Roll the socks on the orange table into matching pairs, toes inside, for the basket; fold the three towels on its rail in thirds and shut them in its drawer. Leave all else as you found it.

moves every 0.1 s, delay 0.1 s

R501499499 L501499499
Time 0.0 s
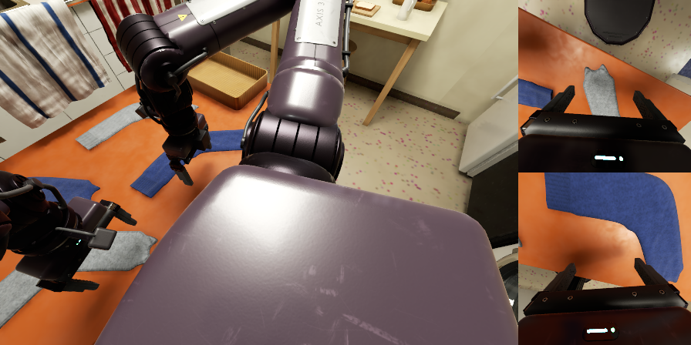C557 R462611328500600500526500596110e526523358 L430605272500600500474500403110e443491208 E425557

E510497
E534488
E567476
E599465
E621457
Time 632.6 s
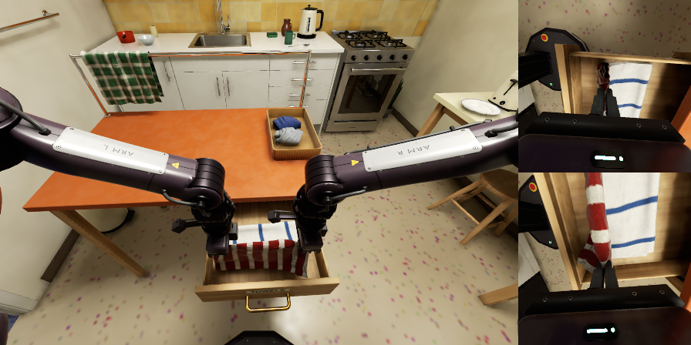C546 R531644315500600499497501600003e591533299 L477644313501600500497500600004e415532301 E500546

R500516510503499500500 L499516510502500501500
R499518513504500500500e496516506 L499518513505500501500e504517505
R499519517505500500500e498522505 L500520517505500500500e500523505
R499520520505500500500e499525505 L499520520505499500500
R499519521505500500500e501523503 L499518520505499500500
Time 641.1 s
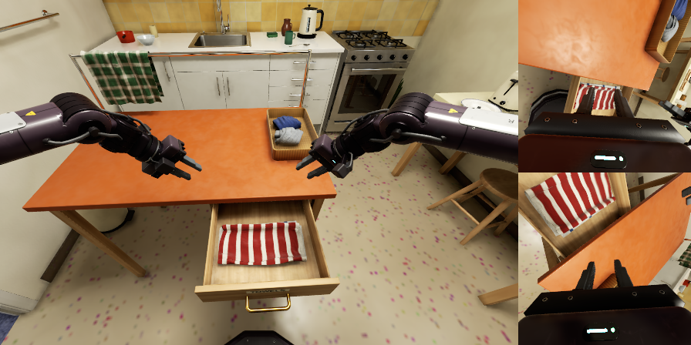C546 R534609358448581527422442523035e615535279 L453609357552582526579443523035e381538272 E500546

R500494507516494497500e502498496 L492494508516506503500
R500494508516494497500 L492494509515506503500
R500495509515493497500 L493495509515507503500
R500496509515493497500 L493496509515507503500e496504493
R500495508516494498500 L493495509516506503500e496503492
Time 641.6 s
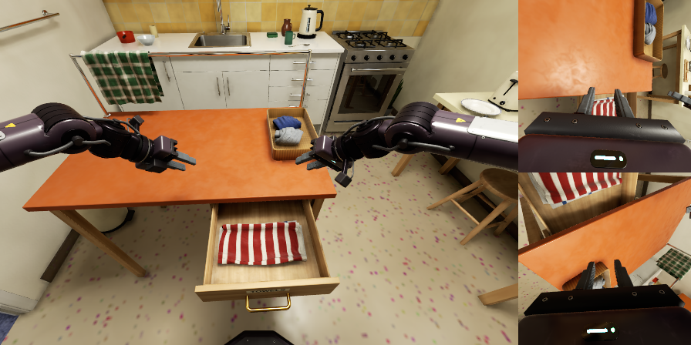C546 R534606363448574543417445495035e617535277 L448606363552574543583445495035e377540266 E500546

R500494507516494498500 L493494508516506502500
R499494507515493497500 L493494507515507502500
R499495507515493497500 L494495508515507503500
R499495508516494498500 L494495509516507503500
R499495508516494498500e504513498 L494495508516507503500
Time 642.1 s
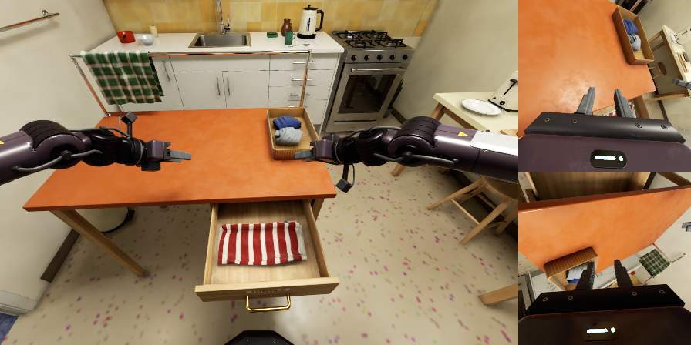C546 R534603368445562556417455469035e620538274 L444603368555562556584454469035e375543261 E500546

R499495507515493497500 L494495507515506503500
R499495507515493497500 L495495507515506502500
R498495506516493497500 L495495507516507502500
R498496506516493498500 L495495507516507503500
R498496506515494498500 L495495507515507503500
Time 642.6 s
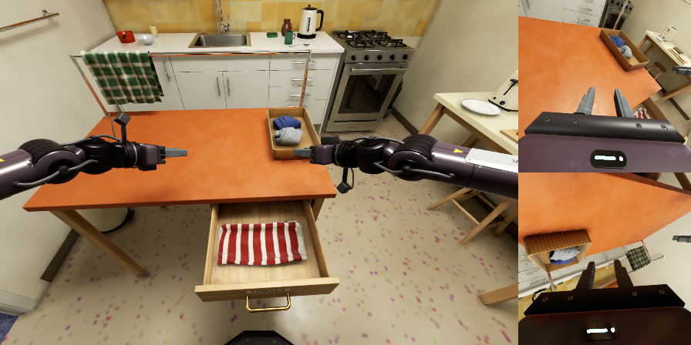C546 R532601373440547565420472447035e621543273 L441601373560547565580471447035e373547258 E500546

R498496506515494497500 L496496506515507502500
R497496506516493497500 L497496506516507502500
R496496506516493498500e497513507 L497496506516506503500
R497497505515494498500e497513506 L497497505514506503500e501508508
R499498502509496499500 L499498502509504502500
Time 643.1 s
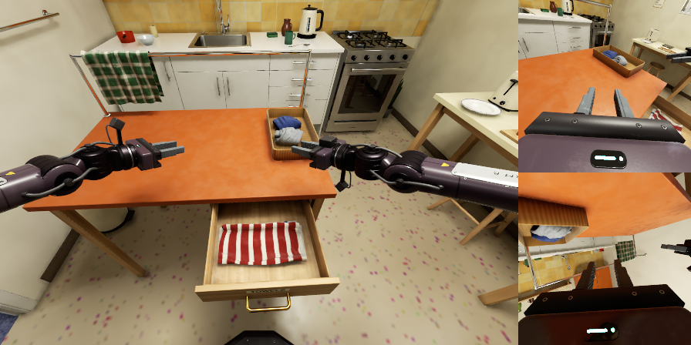C546 R531599377434530568427494432035e621548275 L439600377566531568573494432035e374549260 E500546

L500499500
hold
hold
hold
R500499500
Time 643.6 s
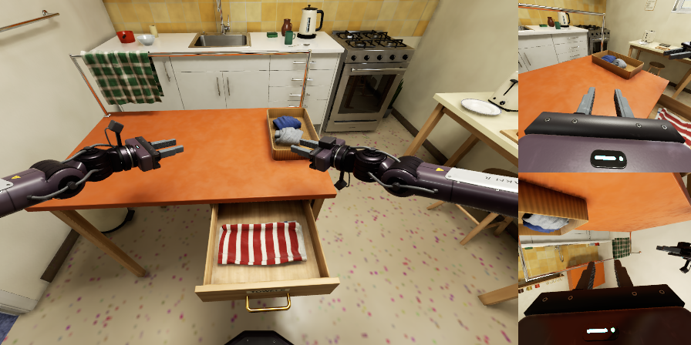C546 R530599377431525568430500429035e621549275 L438599378568526568571501429035e374551260 E500546

hold
L501499499
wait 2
L501499499
hold
B501501500
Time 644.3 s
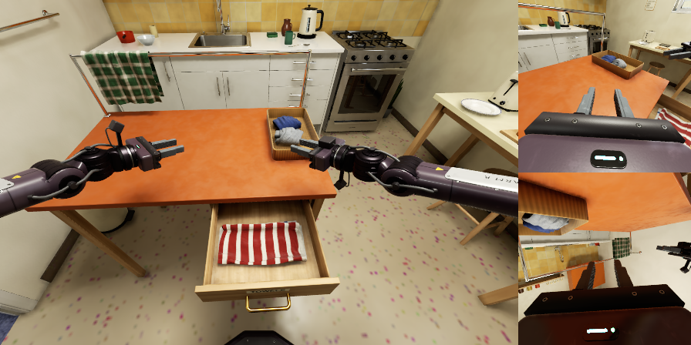C546 R530599378431525568429500429035e621549275 L439599378568526568571501429035e374551260 E500546

B504505500
B507512500
B511518500
R497500500500500499500 L497501500500500499500 B515523500
B519529500
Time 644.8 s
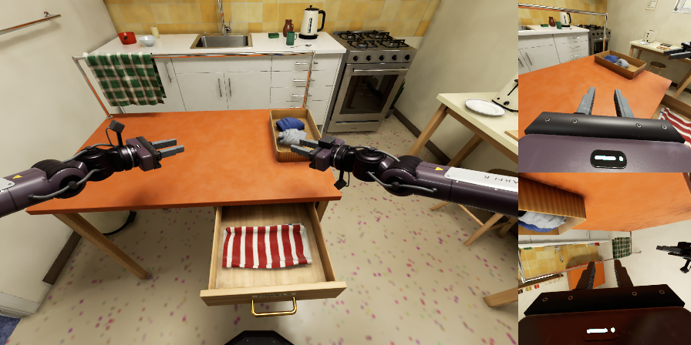C546 R530599378431525568429500429035e621549275 L438599378568526568571501429035e375551260 E500546

B522534499
B525538499
B528542500
B531547500
B533550499
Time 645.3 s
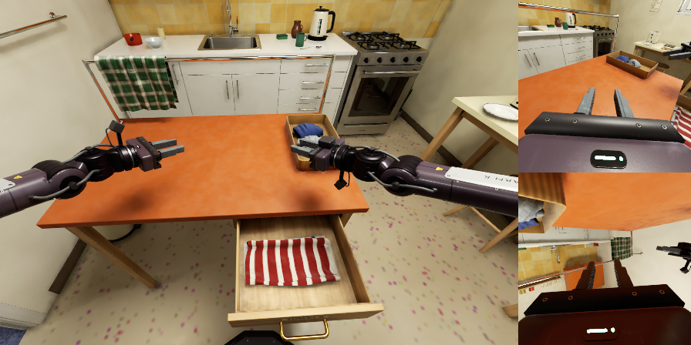C546 R530599378432526568429500429035e623549274 L438599378568526568571500429035e376551259 E500546

B535553499
B536555500
B537557500
B538558499
B539559499
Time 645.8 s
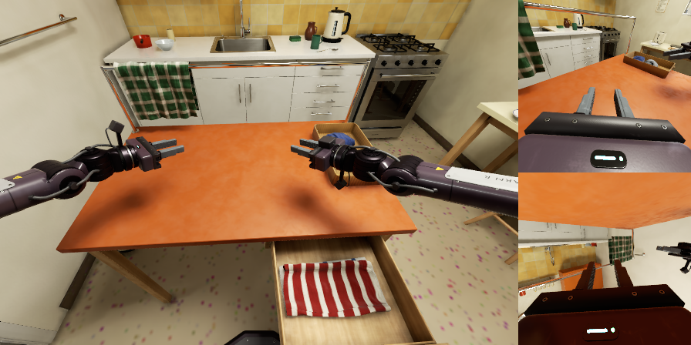C546 R530599378432526568429500429035e624549273 L439599378568526568571500429035e377551258 E500546

L500499499 B539559500
B539559500
B538558499
B537556499
B535554500
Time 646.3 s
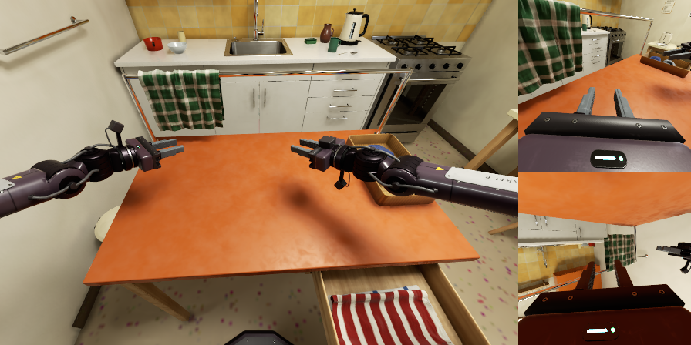C546 R530599378432526568429500429035e624549273 L439599378568526568571500429035e377551258 E500546

B533551500
B531548499
B529543499
B526539500
B523535500
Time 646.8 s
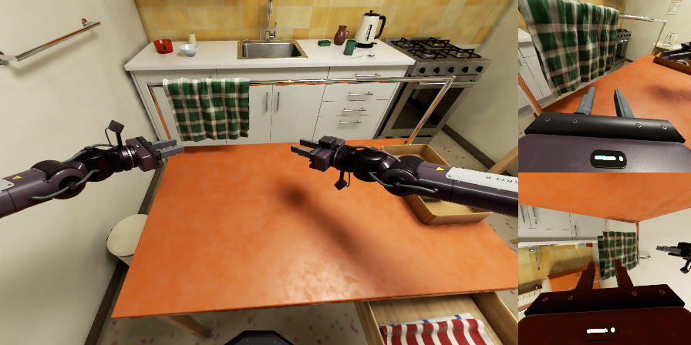C546 R531599377432526568429500429035e624549273 L439599378568526568571500429035e377551258 E500546

B520530499
B516525499
B512519500
B509513500
B505507500
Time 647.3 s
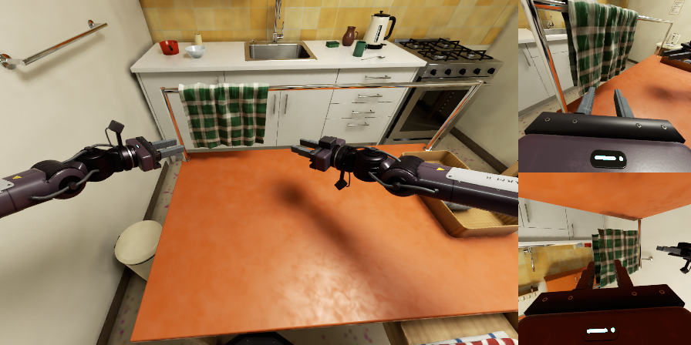C546 R531599377432526568429500429035e622549274 L439599378568526568571500429035e375551259 E500546

hold
hold
hold
hold
hold
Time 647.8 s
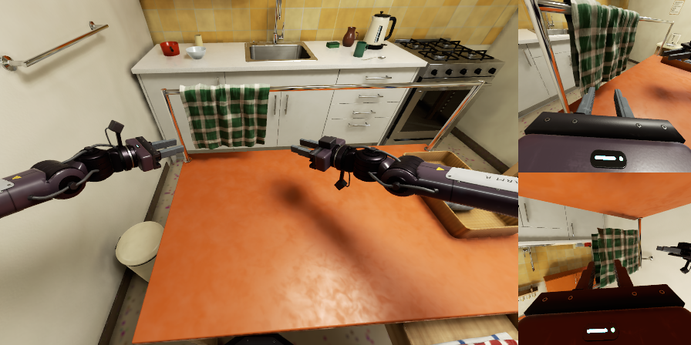C546 R530599378432526568429500429035e621549275 L438599378568526568571500429035e374551260 E500546

hold
hold
hold
R493505506500499500500 L500505504500498500500
R485511513 L499512509499496501500
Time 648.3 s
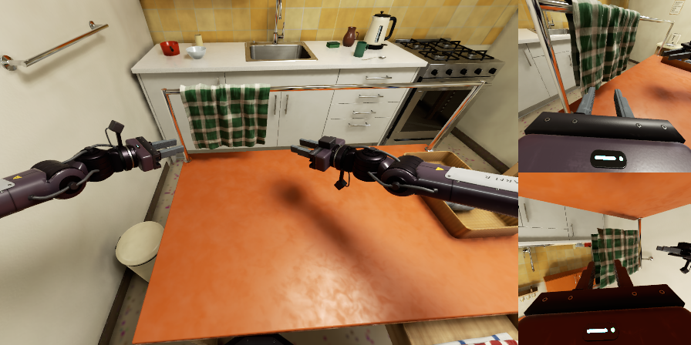C546 R530599378432526568429500429035e621549275 L438599378568526569571500429035e374551260 E500546

R481514517499498499500 L498516512499495501500
R482514517499498499500 L498516512499494501500
R483513515499498499500 L498514511499494501500
R483512514500498500500 L499513510499495501497
R483512514500498500500 L498513510499495501500
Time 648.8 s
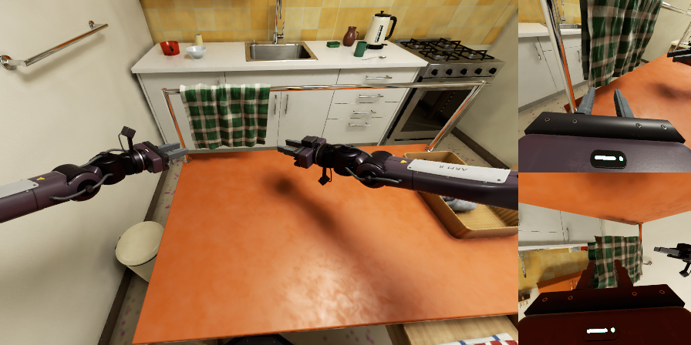C546 R520607387429528565433500426035e612552287 L437608385561529574578500437035e377553266 E500546

R484513515499498499500 L499514511499494501500
R483513516 L499515511499494501500
R484512514500499500500 L499514510499495501500
R491506508500499500500 L499508505
R498501501
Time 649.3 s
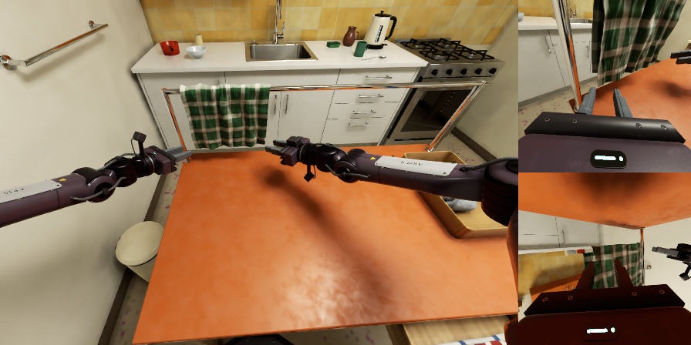C546 R511614396427529562435500424035e601558296 L437616391553531579583500444032e380555272 E500546

hold
hold
hold
hold
R502500500
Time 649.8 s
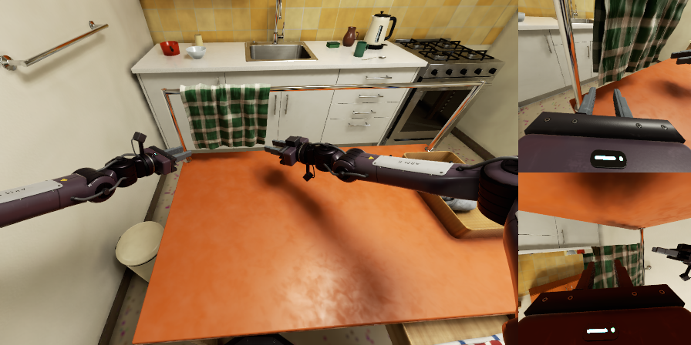C546 R510614396427529562435500424035e600558297 L436616391553531579583500445032e380556273 E500546

hold
hold
hold
R499501506 L502500506
R497504513 L504502513
R495505514 L505504516
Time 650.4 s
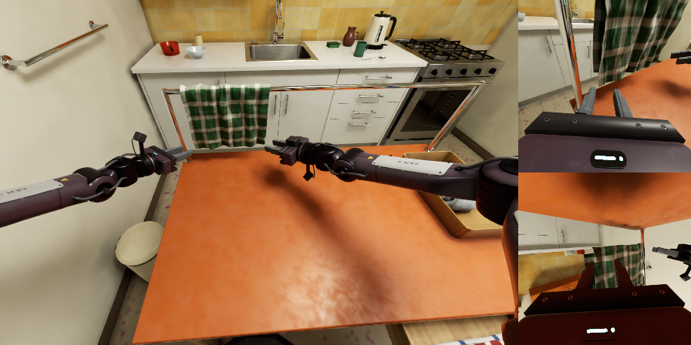C546 R510615398427529562435500424035e599559298 L436616393553531579583500445032e381556274 E500546

R495504513 L505503514
R495502511 L506502511501499500500
R494502508 L506501509
R494501506 L506500507
R494501505 L506500506500500500500
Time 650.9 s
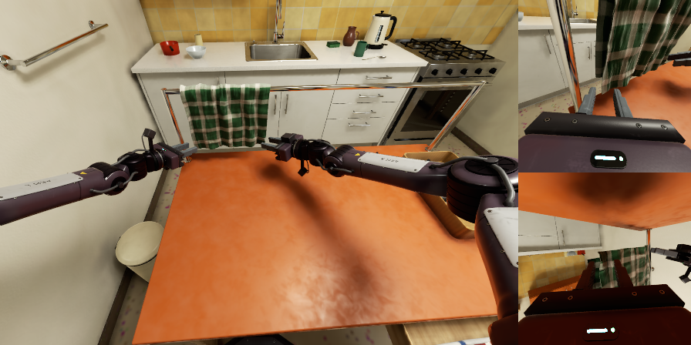C546 R507617405427529562435500424035e591562301 L439619400552531579583500445032e385558280 E500546

R494501503 L507500504
R493500502 L508499503
R493499501 L508499502e507500508
R492499500 L508499501e507500508
R491499500 L509499501e507502508
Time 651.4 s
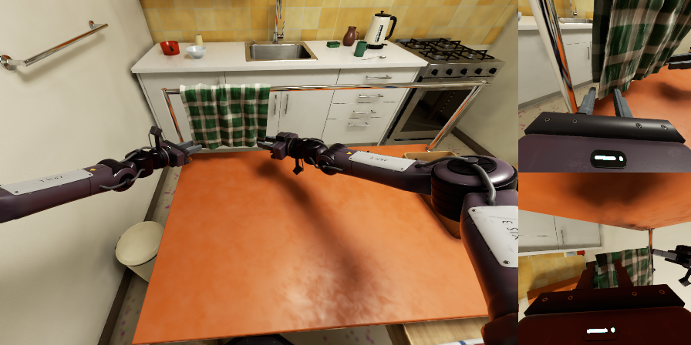C546 R503618407427529562435500424035e587563303 L443619403552531579583500445032e388559283 E500546

R492499500 L509499500e507501508
R495499499 L506499500e505502505
Le504502504
hold
hold
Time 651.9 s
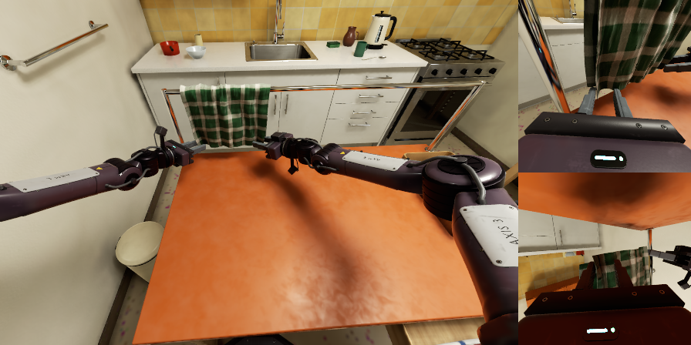C546 R499618407427529562435500424035e584564304 L446620404552531579583500445032e390559285 E500546

hold
hold
R501498498 L500498498
hold
R501498498 L501499498
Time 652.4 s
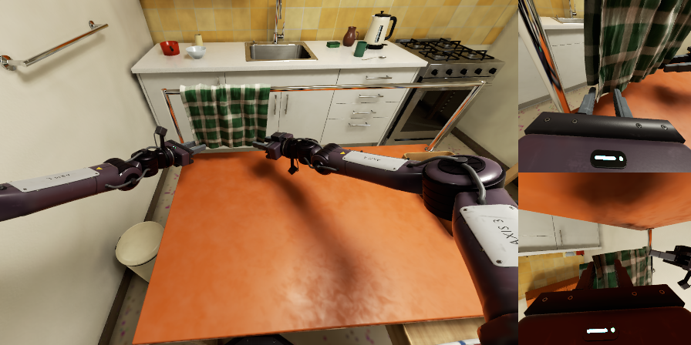C546 R499618407427529562435500424035e585564304 L446619404552531579583500445032e389559285 E500546

L501499498
hold
hold
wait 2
R500499498500500500465 L501499499500500500468
hold
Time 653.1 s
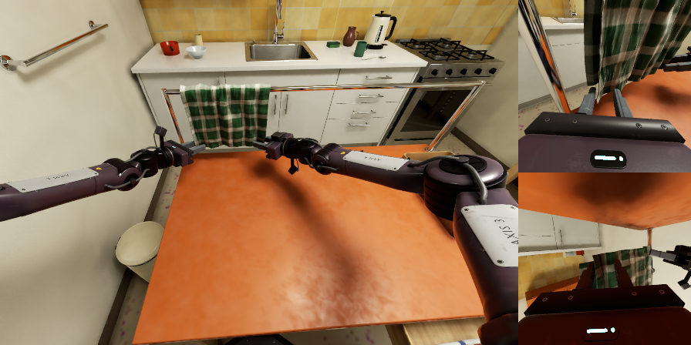C546 R500618407427529562435500424035e585564304 L446619403552531579583500445032e389559285 E500546

hold
hold
hold
hold
hold
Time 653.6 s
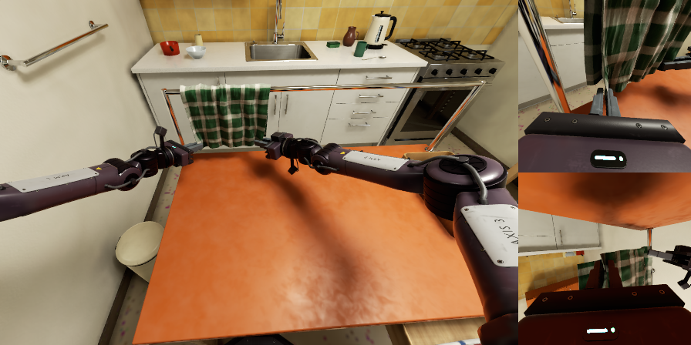C546 R499618407427529562435500424005e585564304 L446620403552531579583500445002e389559285 E500546

hold
hold
hold
hold
hold
R502495492496501503500 L501495492498501495500
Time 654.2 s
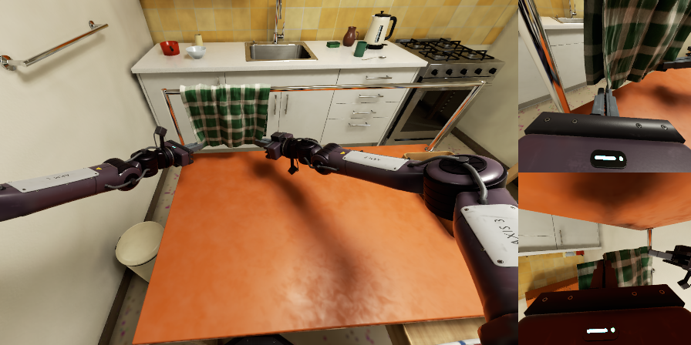C546 R499618407427529562435500424002e585564304 L446620403552531579583500445002e389559285 E500546

R502492485492502507500 L502491486495501491500
R503490483491502509500 L502489483494501489500
R503490483491502509500e510496496 L503488484493501489500
R503490484491502509500e511496495 L502488485493501489500
R502489485491502509500 L502487485493501489500
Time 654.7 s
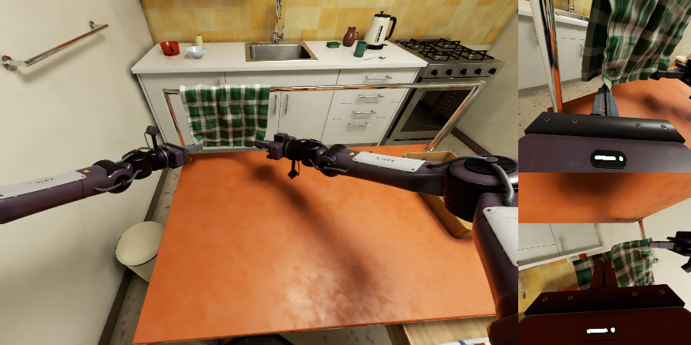C546 R500614400426528561434480428002e591562301 L446615397559529576581480445002e385558280 E500546

R502488485490502509500 L502487485493502490500
R502486484490502508500 L503485485493502490500
R503486484491502508500 L503485485492502490500
R503486485491502509500 L502484485492501490500
R503485486490502509500 L502484485492501490500
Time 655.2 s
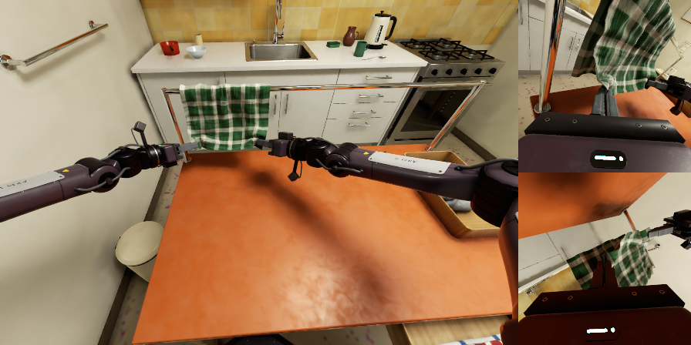C546 R501607392424527559436457436002e599559297 L447607389566527570573457447002e381556274 E500546

R503484485490502508500 L503483485492502490500
R503483485489502509500 L502482486491500489500
R503482485488502511500 L502482485489498488500
R503481484488503511500 L503481484489498488500
R503480483488503511500 L503479483489498488500
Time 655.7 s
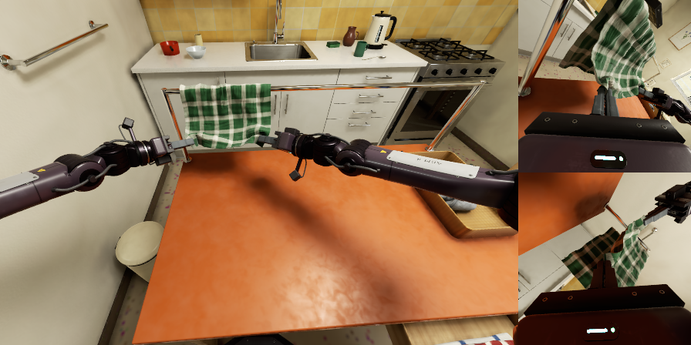C546 R502598384422525557443434451002e606558292 L448598381571524566562434458002e377555266 E500546

R503477483488502511500 L503477483489497488500
R504477483487502511500 L503477483489497488500
R504476484487502511500 L503476484489498488500
R504475484487502510500e509492491 L503475484488498488500
R503473485487502510500 L503473484488498488500e496495488
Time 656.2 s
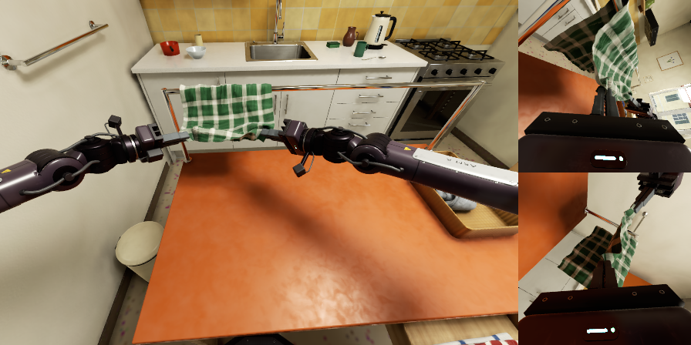C546 R504586376419522555457414472002e613557285 L449586373574522564545414477002e373553257 E500546

R503473485487502510500 L503473485489498488500
R504472486487502511500 L503472486489498488500
R504472488487502511500 L503472487488498488500
R504470490487502510500 L503470489488499489500
R504472491488502509500 L503472491489499490500
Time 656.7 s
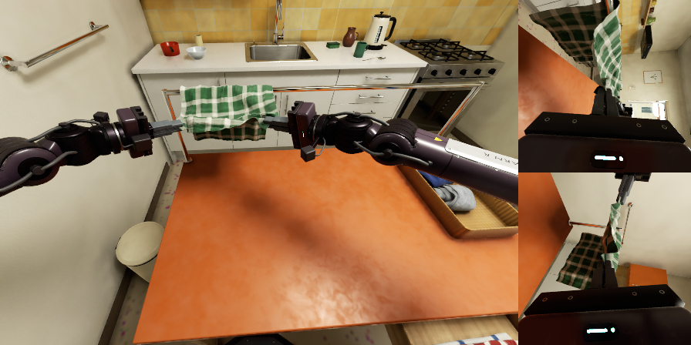C546 R506572369418519553475403497002e618553280 L450572366576519563525403500002e371552249 E500546

R502483494493501506500 L502482495493499493500
R501494498
R501499500
hold
hold
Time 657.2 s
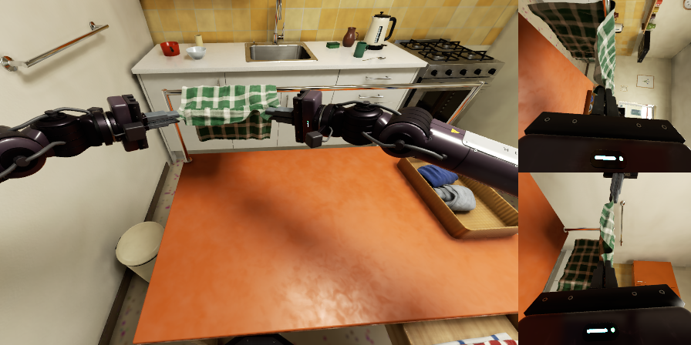C546 R506566368417518552482402506002e619552278 L451566364576518562517402508002e371552248 E500546

L501499498
hold
L501499498
R501499499499500500500
hold
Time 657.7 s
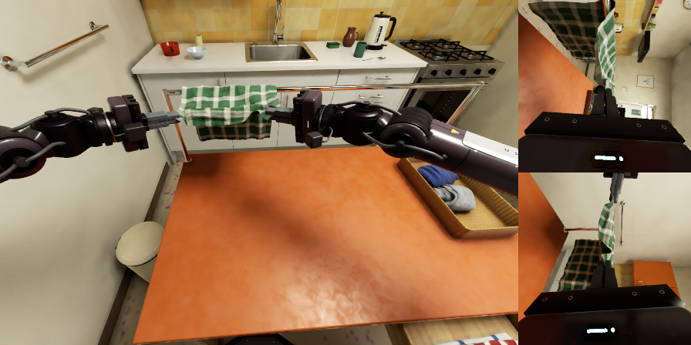C546 R506566368417519553482402506002e619552278 L451566364576518562517402508002e371552248 E500546

hold
hold
R501487498495501505500 L502486498495499495500
R502474497489501509500 L503473498490498490500
R504467497488502510500 L503467498488498489500
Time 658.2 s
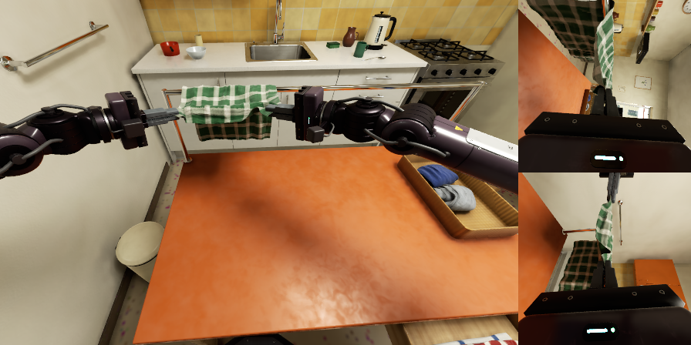C546 R506562367416518552487402512002e619552277 L451562364577517562512402513002e371551247 E500546

R505465498489502511500 L503465499489498488500
R505463500489502511500 L504463500490498488500
R506462502489502511500 L504461501491498488500
R506460502489502510500 L505459502491498488500
R506458502489502510500e497489503 L505458502490498488500e503491511
